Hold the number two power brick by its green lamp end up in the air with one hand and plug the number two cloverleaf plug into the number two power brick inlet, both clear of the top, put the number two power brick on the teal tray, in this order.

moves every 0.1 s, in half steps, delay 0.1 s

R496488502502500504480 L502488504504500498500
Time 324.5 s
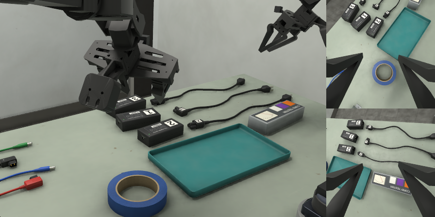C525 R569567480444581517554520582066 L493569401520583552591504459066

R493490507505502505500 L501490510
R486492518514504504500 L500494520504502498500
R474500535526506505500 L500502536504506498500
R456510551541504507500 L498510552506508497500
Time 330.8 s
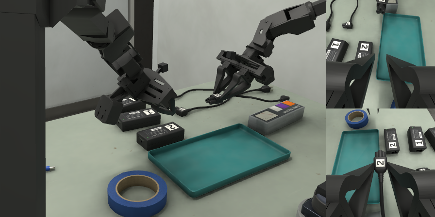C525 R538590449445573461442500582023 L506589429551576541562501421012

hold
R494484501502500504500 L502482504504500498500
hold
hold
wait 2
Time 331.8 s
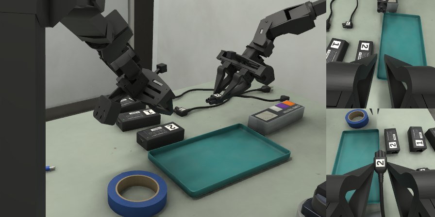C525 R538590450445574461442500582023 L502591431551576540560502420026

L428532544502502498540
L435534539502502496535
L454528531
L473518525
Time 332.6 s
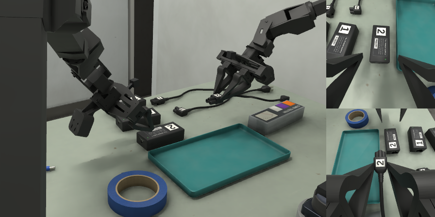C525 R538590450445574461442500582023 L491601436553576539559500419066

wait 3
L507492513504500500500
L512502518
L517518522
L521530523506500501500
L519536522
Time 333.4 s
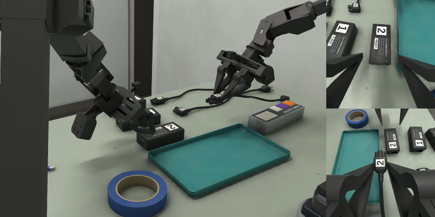C525 R538590450445574461442500582023 L493606438552576539559501419066

L516532520506500501500
L510524517
L508512515
hold
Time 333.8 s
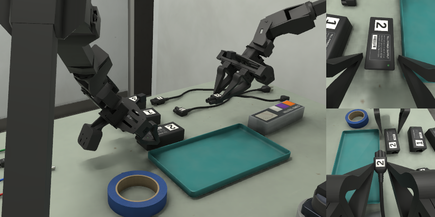C525 R538590450445574461442500582023 L494612439552576539559501419066

L505492513
hold
hold
hold
L503486510504500500460
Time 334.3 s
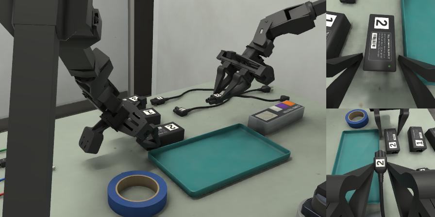C525 R538590450445574461442500582023 L495613439552576539559501419066

L503486510504500500460
L503486510504500500460
L503484510504500500460
L503486510504500498490
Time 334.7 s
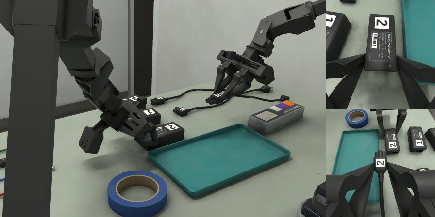C525 R538590450445574461442500582023 L495613439552576539559501419049

L503486510504500498490
R494484501500500504500 L505468513506500499490
R494484503 L507436513510500499500
R494484501500496504500 L510406503
R497484496500494502500 L516378486
R495484491500492502500 L526362469510500499500
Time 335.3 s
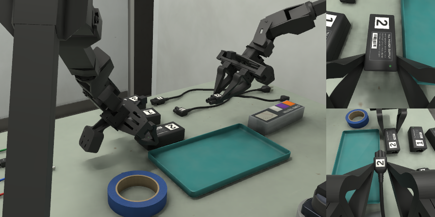C525 R538590449445574460441501581023 L495609438552576539560500420049

R488484486500494502500 L538368450510500499500
R482484484500494502500 L549384445
R480484483 L555400448510500499500
R482484486500496504500 L552426466508498499500
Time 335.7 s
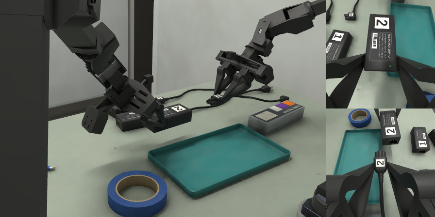C525 R538590447448574458439502579023 L501593430552576540560501420049

R483484490 L543454491
R485484494500498504500 L529470510506498501500
L514474514
hold
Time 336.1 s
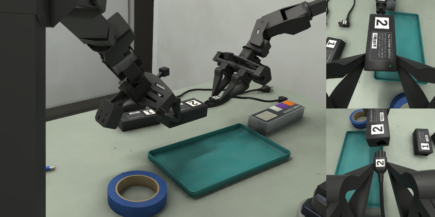C525 R537590446448574457438502578023 L507591427551576540561501420049

hold
hold
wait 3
R487484494 L506476515
R483486494 L510476517
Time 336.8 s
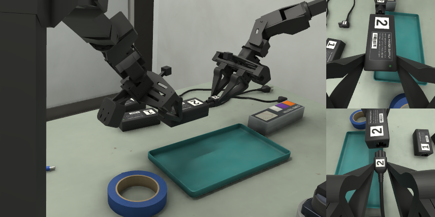C525 R536590446448574457438502578023 L507590428551576540561501420049

R479486491 L514476518
R481484492 L514478516
hold
hold
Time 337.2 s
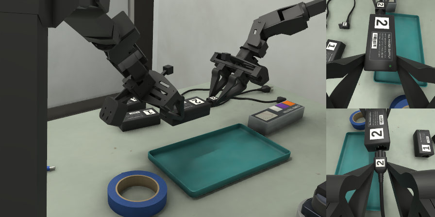C525 R535590445448574457438502578023 L509590428551576540561501420049

R488484499
hold
L505478513
hold
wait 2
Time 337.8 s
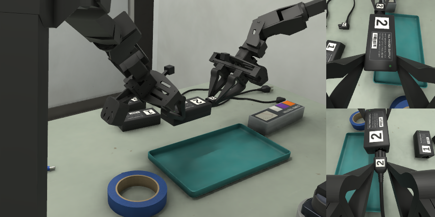C525 R534590445448574457438502578023 L509590429551576540561501421049

R488484499 L507478511
hold
R486484498 L508478513
R486484496 L510478513
R485484494 L512476514
R484482484499498506500 L521474513506500497500
R483478472499496508500 L531472512507502495500
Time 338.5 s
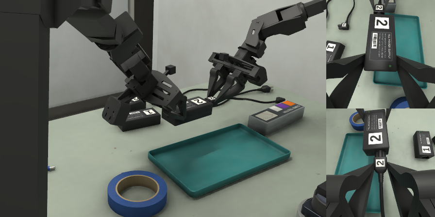C525 R534590445449574457438503578023 L510590429551577540561501421049

R481474457497494508500 L545470509509506493500
R479470439497490510500 L562466505509508491500
R477468425495488509500 L574462503509510491500
R476466413495486511500 L585458500509512491500
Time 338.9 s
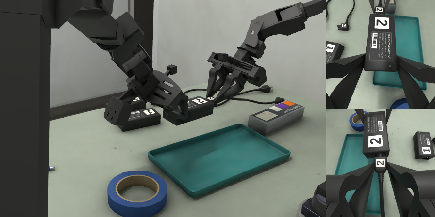C525 R533590444448574457438502578023 L510590429551576540561500421049

R477462403493486511500 L593456497511514489500
R478460395493484511500 L599454494511516489500
R479460387493482511500 L606454491
R480460383 L610454489511518489500
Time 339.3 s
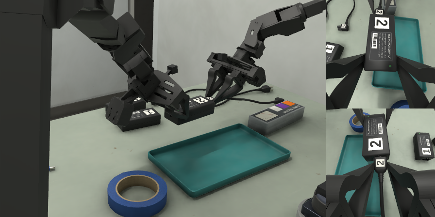C525 R533590444448573456438502578023 L511590430552576540562500421049

hold
R481460387 L606454489
R484466412495484509500 L581460496511514493500
R487474442497488508500 L552466500511510495500
R491480473501494506500 L523474507508506499500
R494486501503498504500 L499478510506504501500
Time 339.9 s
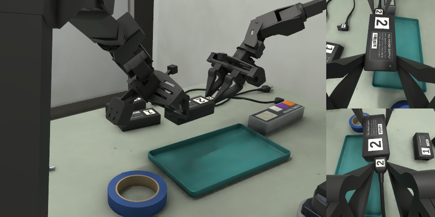C525 R533590444448573457438502579023 L511590430552576540562500421049

R497488512 L489482511506502503500
R496488516504500502500 L484482512
R495486509 L492482513
R492486501502500504500 L501480512506500499500
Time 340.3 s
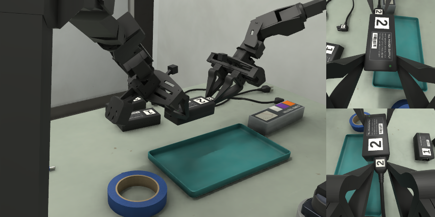C525 R533590444448574457437502578023 L511590430551576539560501420049

R492484499 L503478510
L503478510
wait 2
R492484499499498506527
hold
R492484499
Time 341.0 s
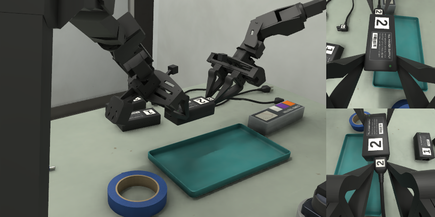C525 R533590444448574457437501578032 L511590430551576539560501420049

hold
hold
hold
R500476504
R509456509502502504500
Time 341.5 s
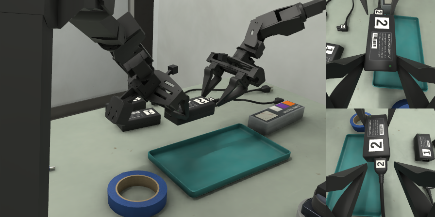C525 R533590444448573456437501577050 L511590430551576539560501420049

R522428519501502506500 L507476507506498497500
R530394532503502510500 L516470500508496497500
R538378539 L535472494508490497500
R543380541 L556482487508486497500
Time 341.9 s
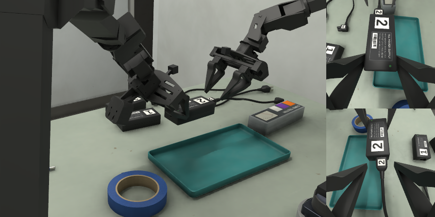C525 R536583446448573457437501578050 L511591430551576540561501421049

R538394533 L570502484508482497500
R527410523 L570532484506478497500
R516430514 L558554489504476498500
L543570493502476498500
